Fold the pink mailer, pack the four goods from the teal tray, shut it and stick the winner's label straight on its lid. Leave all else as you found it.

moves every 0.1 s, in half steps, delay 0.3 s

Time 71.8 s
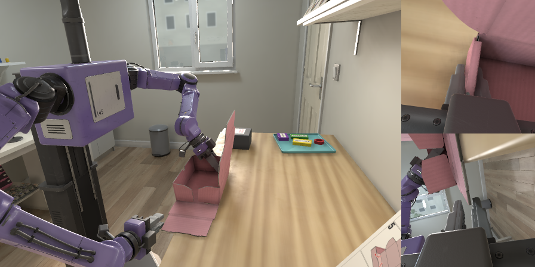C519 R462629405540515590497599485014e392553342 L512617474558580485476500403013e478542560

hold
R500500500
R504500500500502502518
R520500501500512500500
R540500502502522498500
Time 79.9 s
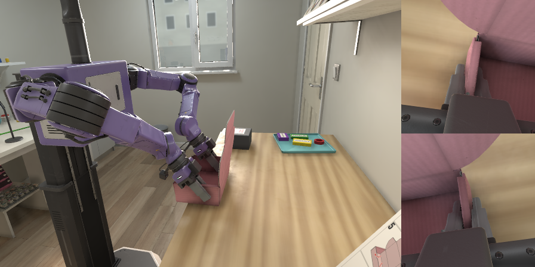C519 R499614420560579486476501403014e441525362 L512617474558580485476500403013e478542560

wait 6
R502504498498500500510
R502504498498500500508
hold
hold
hold
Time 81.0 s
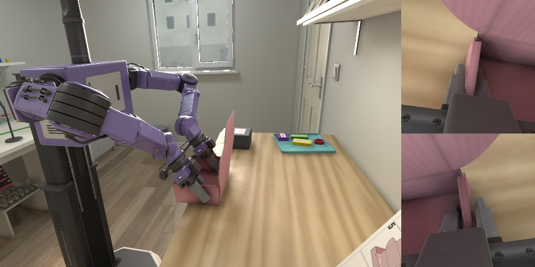C519 R499615420560579486476501403022e441525363 L512617474559580485476500403013e478542560

R502502498
hold
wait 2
R502502498498500500478
hold
hold
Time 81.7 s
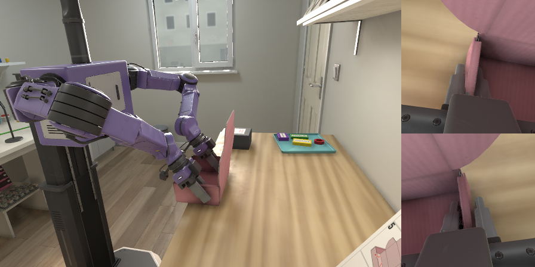C519 R499615420560579485476500403022e441525363 L512617474559580485476500403013e478542560

L504504500
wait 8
R502508500500498500506
R504516500
R504522500
R504528500
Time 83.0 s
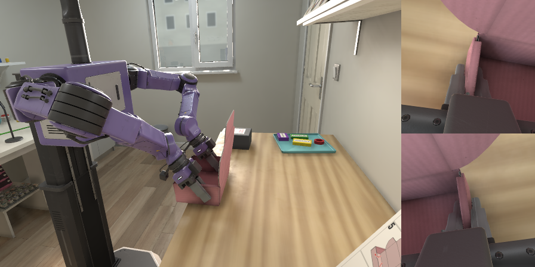C519 R499615420560579485476500403013e441525363 L512617474559580485476500403013e478542560

R504530500500500500506
R506530500
hold
R506524498500500498500
hold
